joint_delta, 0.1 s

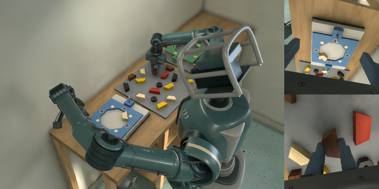R joints 106 76 -121 88 -85 75 104, 431 -490 53, 0 1 -100, -100 6 0, 25. L joints 128 31 -126 80 -40 78 108, 510 157 255, -7 -28 -96, 97 -26 0, 110. Torso joints 405. Base. Camera 6 758 1139, 27 -66 -70, -93 -38 0

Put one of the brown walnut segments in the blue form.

R540502531530499568495475 B500500500
